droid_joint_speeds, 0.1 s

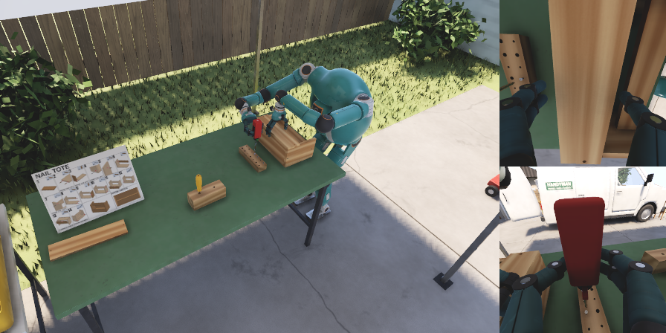R joints 67 37 -20 79 110 -61 32, 613 -18 209, 15 97 -21, 99 -15 0, 35, tips 0 -26 145, 12 26 146, -12 27 147. L joints 110 34 -70 95 93 -94 83, 452 -30 152, 0 0 -100, -100 3 0, 108, tips 0 64 146, 12 -61 147, -12 -62 147. Torso joints 422. Base. Camera 1529 1197 1359, -43 -59 -68, -83 55 5

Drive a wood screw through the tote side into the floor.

[-0.06, -0.04, 0.00, -0.04, 0.00, 0.00, -0.10, 0.84, 0.000, 0.000, 0.000, 0.000, 0.000, 0.000, 0.000, 0.000, 0.000, 0.00, 0.00, 0.00, 0.00, 0.00, 0.00, 0.00, 0.14, 0.000, 0.000, 0.000, 0.000, 0.000, 0.000, 0.000, 0.000, 0.000, 0.000, 0.000, 0.000, 0.00]
